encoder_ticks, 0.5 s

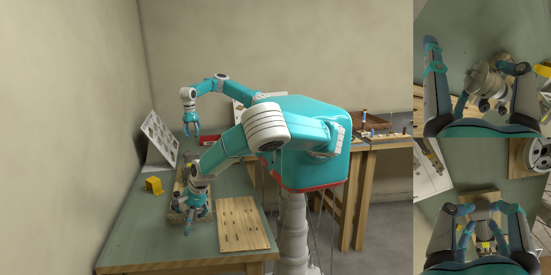R joints 95 84 -82 114 -72 87 110, 404 -335 200, -1 0 -100, -49 87 0, 38, tips 0 -26 123, 26 0 123, 0 26 123, -26 0 123. L joints 109 56 -122 112 -92 28 66, 486 170 76, 30 -30 -91, 93 -12 34, 65, tips 0 39 123, 89 0 115, 0 -39 123, -97 0 107. Torso joints 459. Base. Camera 501 958 634, -12 -93 -33, -98 16 -8
3128,3005,1110,3350,1225,3033,3298,38,0,-26,123,26,0,123,0,26,123,-26,0,123,3289,2690,660,3319,1003,2362,2799,65,0,39,123,89,0,115,0,-39,123,-97,0,107,459,0,0,2048

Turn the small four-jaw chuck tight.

3129,3004,1110,3350,1225,3033,3299,38,0,-26,123,26,0,123,0,26,123,-26,0,123,3263,2719,694,3301,1129,2371,2662,65,0,40,123,94,0,111,0,-40,123,-97,0,108,459,0,0,2048
